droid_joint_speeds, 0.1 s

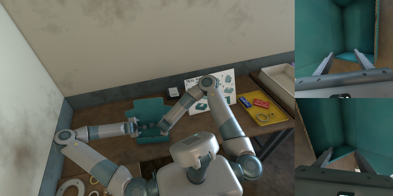R joints 110 4 -116 123 -113 84 -124, 547 4 83, 56 -15 -81, 74 -36 57, 82. L joints 110 52 -122 135 49 -57 2, 581 206 91, 56 -19 -80, -81 3 -58, 79. Torso joints 597. Base. Camera -151 153 1101, 71 -5 -71, -17 -98 -11

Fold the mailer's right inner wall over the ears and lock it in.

[0.17, 0.13, 0.21, -0.05, 0.38, 0.02, -0.03, 0.29, 0.28, -0.02, 0.12, -0.05, 0.54, -0.15, 0.06, 0.39, -0.002, 0.000, 0.000, 0.00]
